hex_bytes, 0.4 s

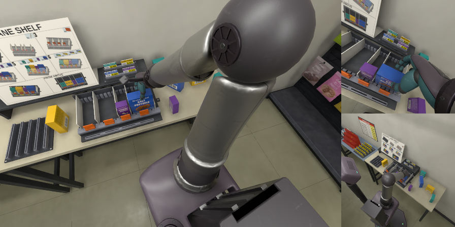R -136 564 448, -24 97 -7, -32 -1 95, 46, tips 15 17 124, 24 79 125, 6 79 125, -10 40 65, -21 39 59. Base. Camera 693, 0 86 51, 100 0 0

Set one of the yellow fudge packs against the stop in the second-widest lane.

56F6EB6BB80E7697EF7868017E38018008008008008008008008008007F3800800800800800
